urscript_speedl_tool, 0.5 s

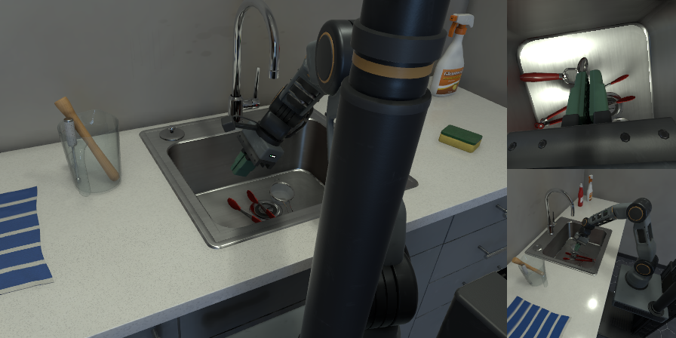R -3 540 843, -53 85 -2, -43 -25 86, 3. Camera 741, 3 54 84, 100 -5 0

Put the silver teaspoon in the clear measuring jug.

speedl(in_tool([-0.154, -0.067, 0.158, -0.04, 0.01, 0.90]), a=5)
rq_move(255)
